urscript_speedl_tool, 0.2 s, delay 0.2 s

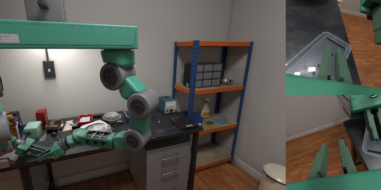R -565 573 762, -88 40 -24, -26 0 96, 26. L -600 610 871, 88 44 14, 16 0 -99, 10. Base. Camera 623, 0 27 96, 100 0 0

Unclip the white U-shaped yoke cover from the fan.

speedl(in_tool([0.000, 0.000, 0.000, 0.00, 0.00, 0.00]), a=5) # right
rq_move(192) # right
speedl(in_tool([-0.004, -0.001, 0.006, 0.00, 0.00, 0.00]), a=5) # left
rq_move(230) # left
set_base([0.000, 0.000, 0.00])
